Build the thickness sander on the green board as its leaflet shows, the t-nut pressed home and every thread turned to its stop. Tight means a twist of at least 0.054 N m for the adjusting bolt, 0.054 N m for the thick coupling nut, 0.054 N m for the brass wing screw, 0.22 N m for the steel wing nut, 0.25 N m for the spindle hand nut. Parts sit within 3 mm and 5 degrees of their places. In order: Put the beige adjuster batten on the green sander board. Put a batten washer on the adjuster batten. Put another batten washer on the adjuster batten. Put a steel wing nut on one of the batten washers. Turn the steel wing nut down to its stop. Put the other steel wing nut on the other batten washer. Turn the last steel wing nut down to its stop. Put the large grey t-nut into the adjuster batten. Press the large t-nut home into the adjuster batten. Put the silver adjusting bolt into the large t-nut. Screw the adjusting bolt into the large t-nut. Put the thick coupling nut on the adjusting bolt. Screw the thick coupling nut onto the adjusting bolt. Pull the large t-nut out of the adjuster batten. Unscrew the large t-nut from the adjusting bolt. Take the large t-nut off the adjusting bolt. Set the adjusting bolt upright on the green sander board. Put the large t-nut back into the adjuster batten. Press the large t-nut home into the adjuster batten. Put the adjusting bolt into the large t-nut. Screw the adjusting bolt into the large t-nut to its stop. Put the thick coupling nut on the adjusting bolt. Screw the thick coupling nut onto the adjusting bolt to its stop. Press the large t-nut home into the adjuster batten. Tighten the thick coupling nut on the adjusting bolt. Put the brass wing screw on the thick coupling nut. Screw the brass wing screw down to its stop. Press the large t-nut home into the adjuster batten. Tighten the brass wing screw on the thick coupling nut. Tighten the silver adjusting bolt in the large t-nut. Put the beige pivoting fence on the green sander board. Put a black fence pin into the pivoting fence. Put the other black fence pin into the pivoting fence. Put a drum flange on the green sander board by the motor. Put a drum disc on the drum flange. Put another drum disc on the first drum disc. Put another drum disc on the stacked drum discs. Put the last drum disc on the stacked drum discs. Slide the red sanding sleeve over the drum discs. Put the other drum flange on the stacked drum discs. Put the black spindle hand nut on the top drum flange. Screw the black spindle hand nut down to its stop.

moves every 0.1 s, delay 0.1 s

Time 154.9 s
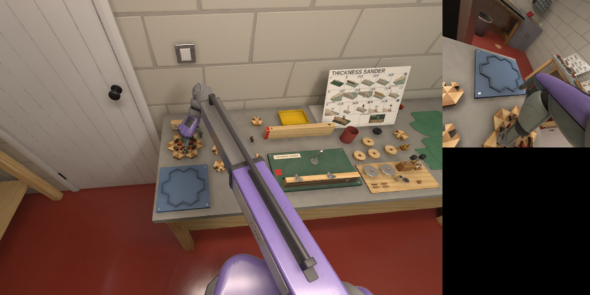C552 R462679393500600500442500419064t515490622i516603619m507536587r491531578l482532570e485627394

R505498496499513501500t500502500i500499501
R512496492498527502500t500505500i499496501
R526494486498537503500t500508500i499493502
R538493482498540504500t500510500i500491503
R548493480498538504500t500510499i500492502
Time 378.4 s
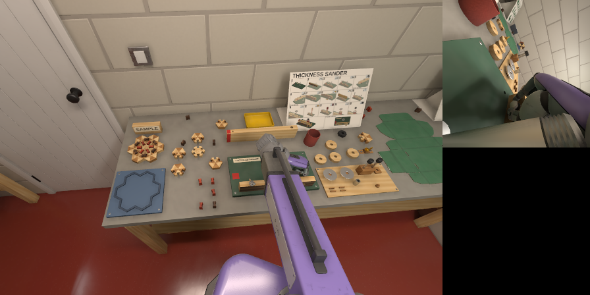C552 R581695359521586453598481508000t516534621i516565623m507532574r492528568l483531558e540651352

R509499501490499553500t499495500i499504501m500500501
R509501501491499553500t498492500i499505500m500502506r500502505l500500505
R507500501494499543500t498491500i499503500m500502507l500501509
R504499500497500523500t499492500m500501505r499502506
R501499499499500507500t500497501i500499500m500501503r499502505
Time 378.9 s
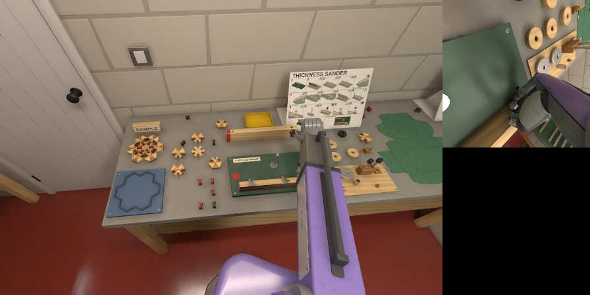C552 R581694360455568441580559507011t515526621i515570623m507534580r492529572l483530565e574638360

Rt500501500m500501503r499503506
R501501498t500502500r499502504l500501502
R501501498500501502500t500502500i500497500m499502505l500502504
R502502497500501508500t500505500i500494499
R503503497499501514500i501494499l500501502
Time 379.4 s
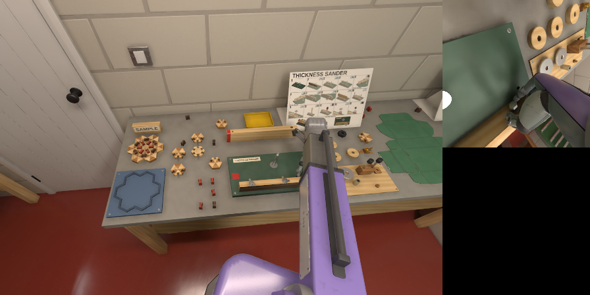C552 R581694360452565441578563507011t515526622i515568623m506535585r491531578l482532569e578638360

R503503497499501512500t500504500r501500499
Rt500504500i500501500
Rt500504500r500500499
R500500498500501499500
Rt500499500
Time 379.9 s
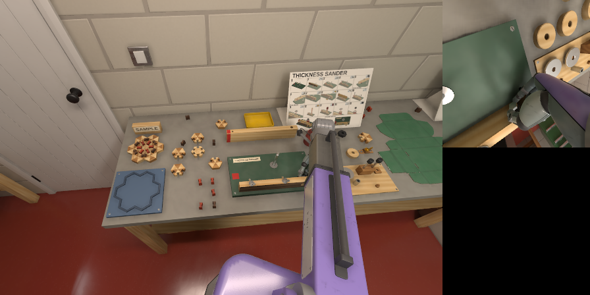C552 R582695360444558441569572506003t515532622i516564622m506536587r491531578l482532570e584639361

R499499497500501495500t500499500i500503501
R496498497502501477500t500505498i500501500m500500499r500500499
R493497496505501456500t501511497i501495499m500499496r501499496l501500497
R490496495509501443500t502516495i502489498m501498496l502499496
R490498495512501439500i501491498m501498496r500499496
